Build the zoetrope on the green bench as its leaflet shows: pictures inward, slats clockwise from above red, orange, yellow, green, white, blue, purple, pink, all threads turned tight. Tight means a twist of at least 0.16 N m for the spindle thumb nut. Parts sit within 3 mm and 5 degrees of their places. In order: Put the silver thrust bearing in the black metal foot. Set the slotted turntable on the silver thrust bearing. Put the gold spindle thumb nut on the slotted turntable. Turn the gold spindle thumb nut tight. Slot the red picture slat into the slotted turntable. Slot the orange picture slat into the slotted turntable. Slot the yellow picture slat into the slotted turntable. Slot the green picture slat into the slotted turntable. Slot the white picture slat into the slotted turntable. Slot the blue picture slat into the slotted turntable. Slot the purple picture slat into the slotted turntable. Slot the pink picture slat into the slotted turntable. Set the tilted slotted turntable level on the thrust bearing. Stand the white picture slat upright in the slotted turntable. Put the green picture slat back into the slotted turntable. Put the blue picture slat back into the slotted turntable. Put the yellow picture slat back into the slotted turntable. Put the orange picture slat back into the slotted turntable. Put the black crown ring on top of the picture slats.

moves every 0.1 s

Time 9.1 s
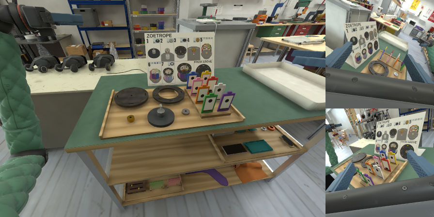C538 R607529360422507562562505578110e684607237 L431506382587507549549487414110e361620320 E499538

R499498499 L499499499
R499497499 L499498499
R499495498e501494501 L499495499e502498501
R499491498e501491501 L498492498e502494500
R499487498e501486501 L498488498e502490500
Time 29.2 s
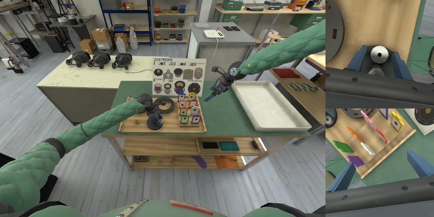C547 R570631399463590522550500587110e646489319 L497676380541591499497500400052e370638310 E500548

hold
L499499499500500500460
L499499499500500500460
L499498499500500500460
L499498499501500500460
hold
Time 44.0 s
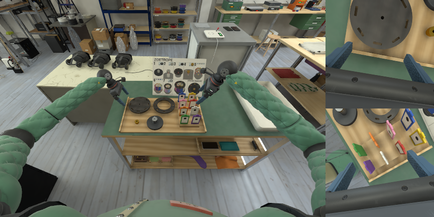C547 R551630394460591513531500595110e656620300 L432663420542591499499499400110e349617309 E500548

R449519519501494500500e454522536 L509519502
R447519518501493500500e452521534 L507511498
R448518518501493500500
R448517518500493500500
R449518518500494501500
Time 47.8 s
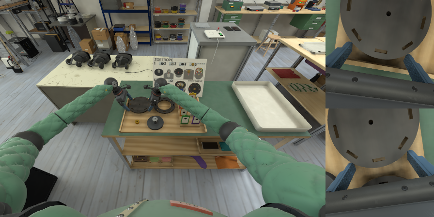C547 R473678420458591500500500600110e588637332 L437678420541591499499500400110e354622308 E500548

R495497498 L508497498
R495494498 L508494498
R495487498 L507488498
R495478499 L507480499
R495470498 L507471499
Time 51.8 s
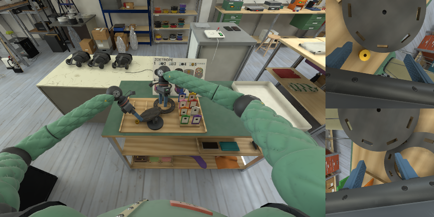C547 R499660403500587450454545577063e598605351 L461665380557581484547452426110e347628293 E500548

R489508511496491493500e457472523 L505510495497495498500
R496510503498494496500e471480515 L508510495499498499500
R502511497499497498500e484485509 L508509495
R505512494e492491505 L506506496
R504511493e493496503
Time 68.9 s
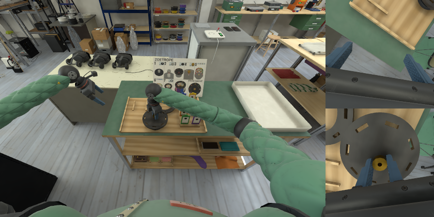C547 R487663380500600500540500408029e603631333 L405638398541590516537500407110e320593278 E500548

R500499498500512500500
R500499498500502500500
hold
R501499498500500500511
hold
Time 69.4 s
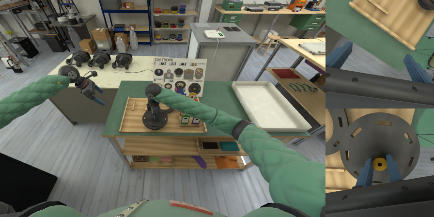C547 R487663380500600500529500404029e602633332 L405638398541590516537500407110e320593278 E500548

hold
hold
R501498499500496500500
R501499500500478500500
R501499500500458500500
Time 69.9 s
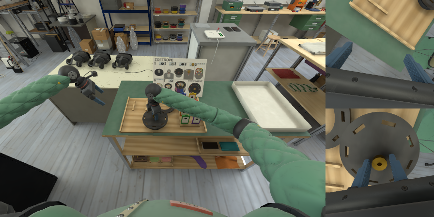C547 R487663380501600500547499412040e603631334 L405638398541590516537500407110e320593279 E500548

R501499499499447501500
R501498499499445501500
R501498499500446501500
R501498499500445500500
R501498498500446500500
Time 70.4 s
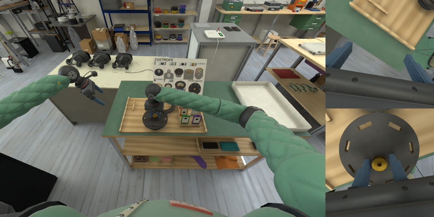C547 R487663380501600500600499491040e607617341 L405638398541590516537500407110e320593278 E500548

R501498498499446500500
R501498499499446501500
R501498499500445501500
R501498499500445501500
R501498499500446500500
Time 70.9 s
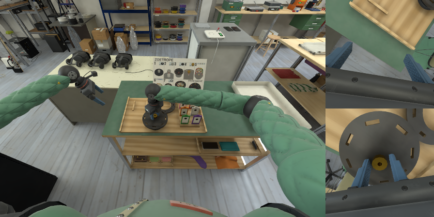C547 R487663380501600500563500578040e609605347 L405638398541590516537500407110e320593278 E500548

R501498499499445500500
R501498499499445500500
R501499499499446501500
R501498499500445501500
R501498499500446501500
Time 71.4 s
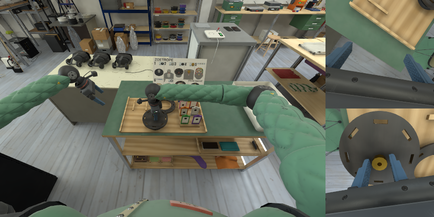C547 R487663380501600500470500595040e610595352 L405638398541590516537500407110e320593278 E500548

R501498499500446500500
R501498499500445500500
R501499499499446500500
R501499499499445500500
R501498499500445500500
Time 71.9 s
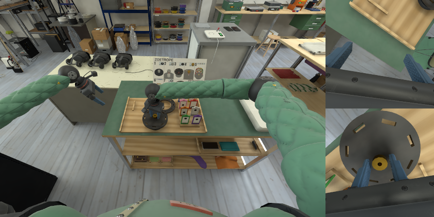C547 R487663380501600500404501528040e609585355 L405638398541590516537500407110e320593278 E500548

R501498498500446501500
R501499498499445500500
R501498499499446500500
R501498499500449500500
R501498499500468500500
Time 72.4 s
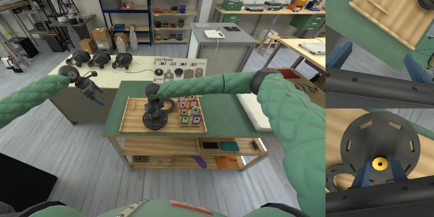C547 R487663380500600500421500439040e608577357 L405638398541590516537500407110e320593278 E500548

R501499499500487500500
hold
R501498499500500500461
hold
hold
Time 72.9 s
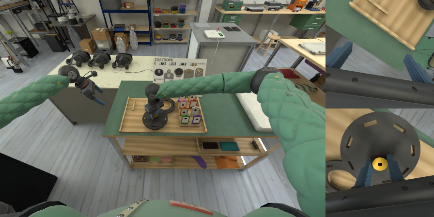C547 R487663380501600500424500435030e608576358 L405638398541590516537500407110e320593278 E500548

hold
hold
hold
R501499499501522500500
R501499499501544500500
R501499499501555500500
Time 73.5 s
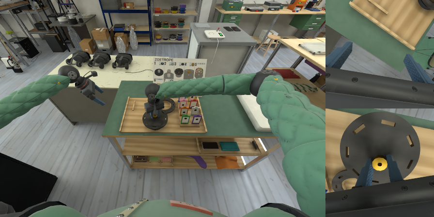C547 R487663380501600500405500470029e608579357 L405638398541590516537500407110e320593278 E500548

R501499499501554500500
R501499499501554500500
R501499499501554500500
R502499499500556500500
R502499499500554500500
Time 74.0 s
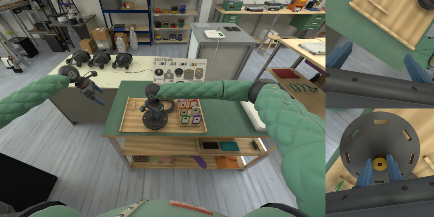C547 R487663380501600500422501563029e610588354 L405638398541590516537500407110e320593278 E500548

R502499499501555500500
R502499499501554499500
R502499499500555499500
R502499499500555500500
R502499499501555500500
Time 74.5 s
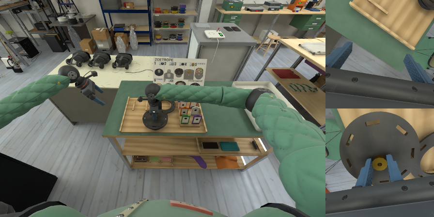C547 R487663380501600499508501600029e610597351 L405638398541590516537500407110e321593278 E500548

R502499499501555499500
R502499499500555499500
R502499498500555499500
R502499498501556499500
R502499498501556500500
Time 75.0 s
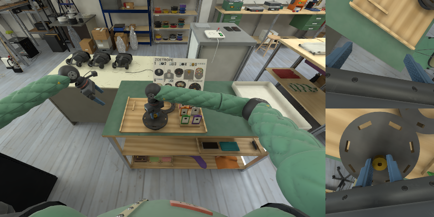C547 R487663380501600499588500547029e609608346 L405638398541590516537500407110e321593278 E500548

R501499498501554500500
R501499498500554499500
R501499498500554499500
R501499498500556499500
R501499498500555500500
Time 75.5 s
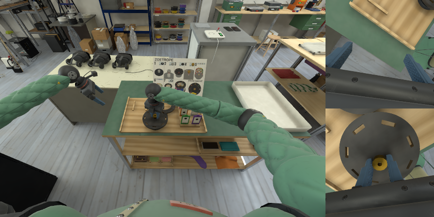C547 R487663380500600499588499453029e607620340 L405638398541590516537500407110e320593278 E500548

R501499498500555500500
R501499498500554500500
R501499498500552499500
R501499498500533500500
R501499498500513500500
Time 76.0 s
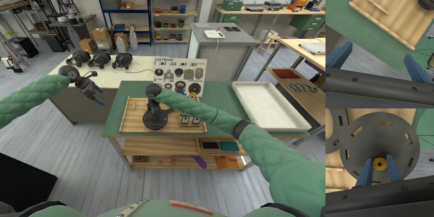C547 R487663380500600499530500405029e602632333 L405638398541590516537500407110e321593278 E500548

hold
hold
R501499498500500500510
hold
hold
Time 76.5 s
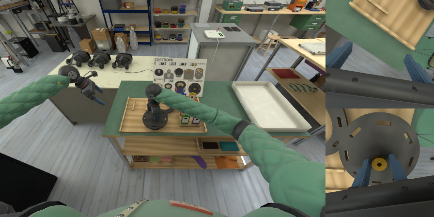C547 R487663380500600499529499404039e602633332 L405638398541590516537500407110e320593279 E500548

R500499499500499500500
R500499499500496500500
R500499499500478500500
R501498499500458500500
R501498499500447500500
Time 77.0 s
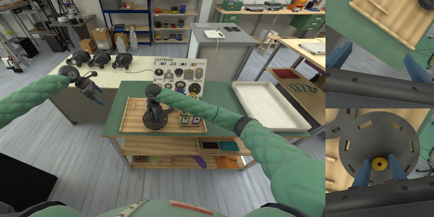C547 R487664380501600500564499423039e604628335 L405638398541590516537500407110e320593279 E500548

R501498499500445501500
R501498499499446501500
R502498499499445501500
R501498499500445500500
R501499499500445501500
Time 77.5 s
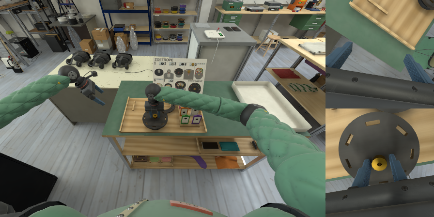C547 R487664380501600500599499512039e608615343 L405638398541590516537500407110e320593278 E500548

R500498499500447501500
R501498499500446501500
R501498499500445500500
R502499499500445500500
R501498499499446501500
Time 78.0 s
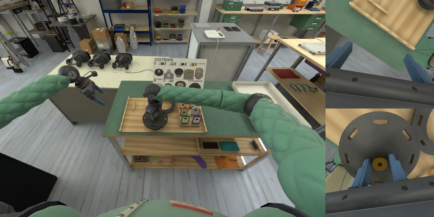C547 R487664380501600500547500588039e609603348 L405638398541590516537500407110e320593278 E500548

R501498499499445501500
R501498499500445501500
R501498499500445500500
R501498499500444500500
R501499498500446501500
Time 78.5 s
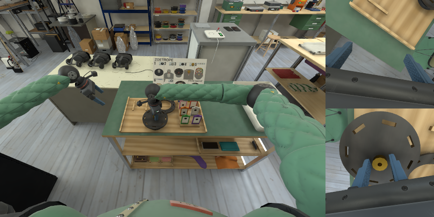C547 R487664380500600500451500587039e610593352 L405638398541590516537500407110e320593278 E500548

R501498499500446501500
R501498499499446500500
R501498499499445500500
R501499499500445500500
R501498499500446501500
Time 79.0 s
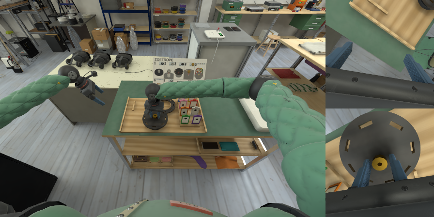C547 R487664380500600500400500508039e609584355 L405638398541590516537500407110e320593278 E500548

R501498498500446501500
R501498499500446501500
R501499499500449500500
R501498499500468500500
R501499498500487500500
